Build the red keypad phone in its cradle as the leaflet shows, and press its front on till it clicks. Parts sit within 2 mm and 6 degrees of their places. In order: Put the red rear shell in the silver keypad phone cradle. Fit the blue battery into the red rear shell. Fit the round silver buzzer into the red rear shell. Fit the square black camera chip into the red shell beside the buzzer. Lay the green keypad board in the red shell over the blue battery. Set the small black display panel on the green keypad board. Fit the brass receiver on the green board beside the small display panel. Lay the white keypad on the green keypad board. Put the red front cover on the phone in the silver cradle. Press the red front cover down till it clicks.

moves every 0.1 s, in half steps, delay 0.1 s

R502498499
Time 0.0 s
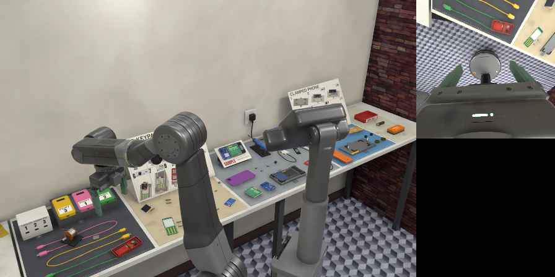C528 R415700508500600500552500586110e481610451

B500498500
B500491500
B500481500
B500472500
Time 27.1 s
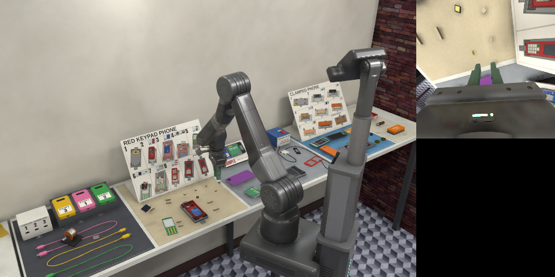C528 R505767643499600499463501593022e521632593

R511514520502486499500
R505514506
R502512499
R500508497
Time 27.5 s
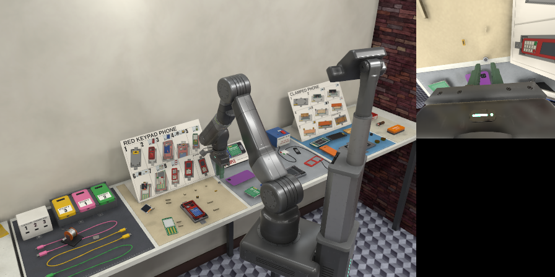C528 R508770649500600500452500588022e522635598

hold
hold
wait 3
R499498496
hold
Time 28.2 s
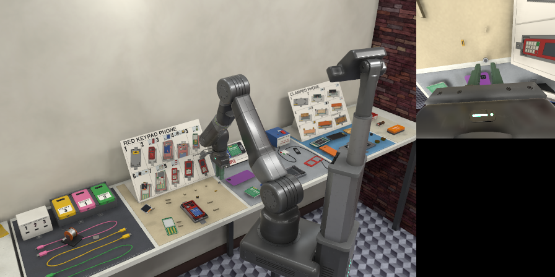C528 R508771649500600500452500588022e521636598

hold
hold
R500510497
R499522498
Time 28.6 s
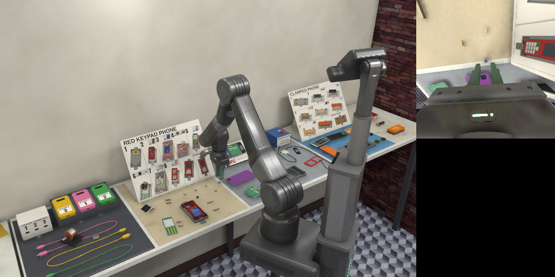C528 R508771649500600500452500588022e521636598

R499528498
R500524497
R502520496
R500514497
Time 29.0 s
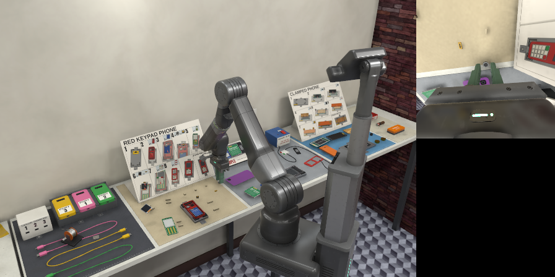C528 R507777649500600500452500588022e519639601

hold
hold
hold
R502498499500498500488
hold
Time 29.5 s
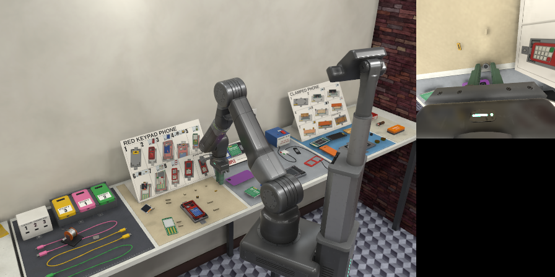C528 R507779649500600500452500588022e518641602

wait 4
R500498497500500500497
R500498497500500500497
R500498497500500500497
R500498497501500502497
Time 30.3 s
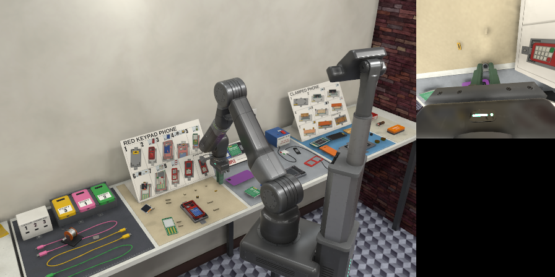C528 R507779649500600500451500587013e518641602

R500498497501500502497
R502498499500500500506
hold
hold
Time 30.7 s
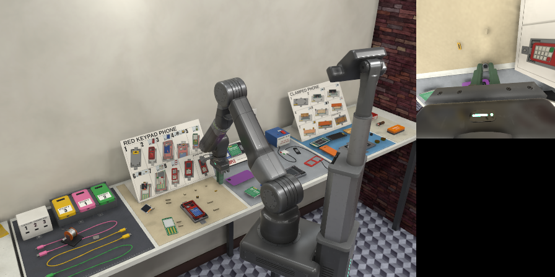C528 R507778649500600500451500587013e519641602

hold
R499482496
R496464493
R484450474
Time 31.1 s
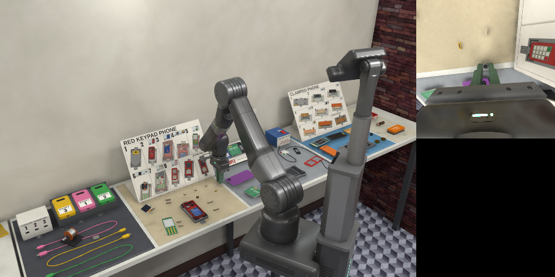C528 R507776649500600500451500587013e519640601

R469448453
R452452433500498500500
R444458419
R437472412500498500500
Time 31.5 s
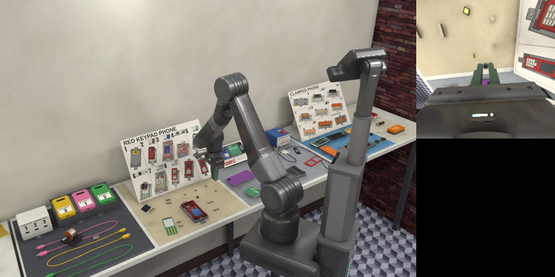C528 R500766638500600500451500587013e519632591

R438486409
R436494410498498501500
R436498410498496501500
R439500410
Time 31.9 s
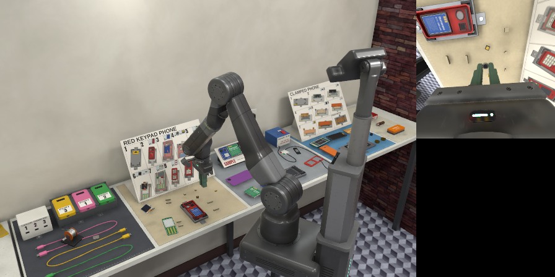C528 R486763619500600500450500586013e513627578

R441500413
R449500426498498501500
R457500439
R473504460
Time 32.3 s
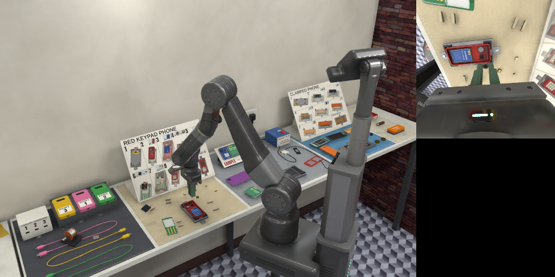C528 R474764602500600500448500585013e507626567

R485508476
R495512491
R500514497
R502508499
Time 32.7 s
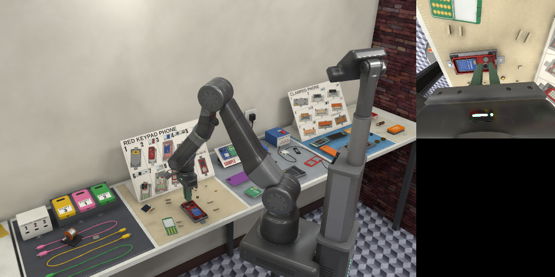C528 R471766598500600500448500585013e504627564

R502502499
hold
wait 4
R501500502
hold
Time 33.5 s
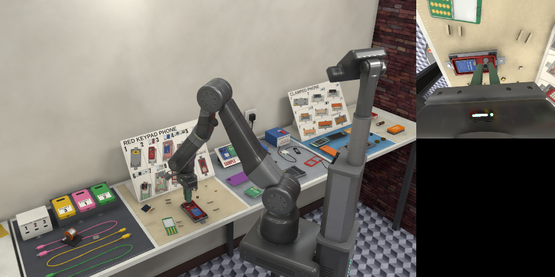C528 R471767598500600500448500585013e503628564

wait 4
R502498499
hold
hold
R502514499
R503526500502498499500
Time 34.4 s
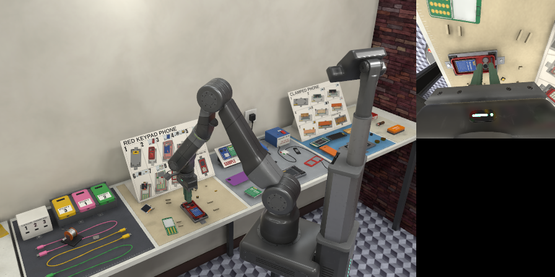C528 R471767598500600500448500585013e503628565

R503530500
R502524499
R503516497
R502510499
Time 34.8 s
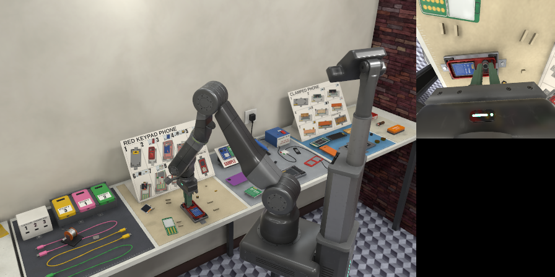C528 R471773598500600500447500585013e499632566

hold
R500502500
hold
hold
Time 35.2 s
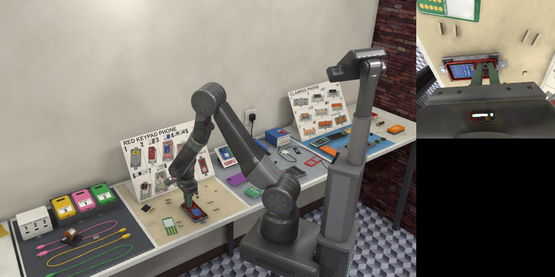C528 R471774598500600500447500585013e498633567

R502498499500500500510
R502498499500500500506
hold
hold
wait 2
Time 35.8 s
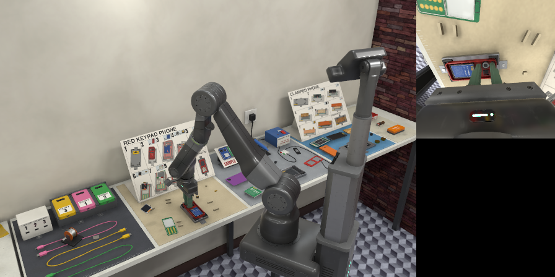C528 R471774598500600500447500585019e498633567

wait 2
R503482500
R504464505500502500500
R511456520501514502500
R517458533500528500500
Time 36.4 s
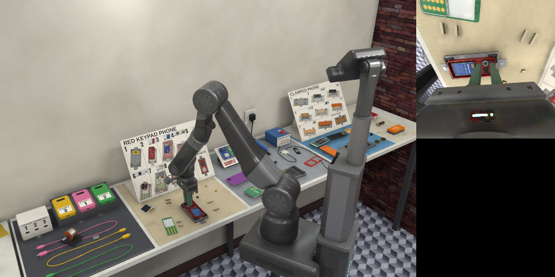C528 R471771599500600500448500585019e501631566

R520468543500534500500
R520480546500534500500
R523492546500536500500
R523500546500536500500
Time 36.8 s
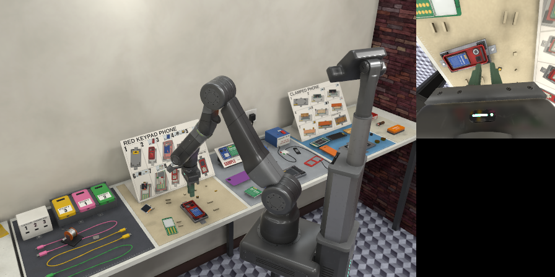C528 R474764607500600500468500595019e507627569

R523512546500536500500
R520520543500532500500
R515522531500524500500
R510520518501514502500
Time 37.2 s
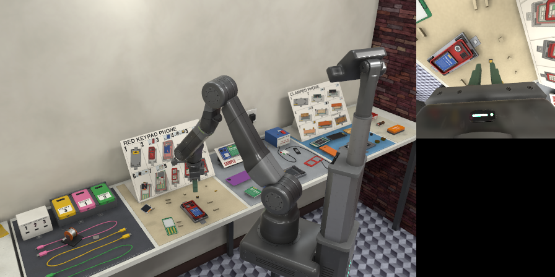C528 R479766617500600500493500600019e508630576

R505516506
R503516500
hold
hold
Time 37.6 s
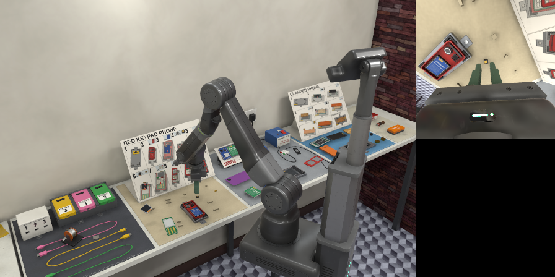C528 R480770620499600500499500600019e506632579

hold
hold
R500512500
R500524500
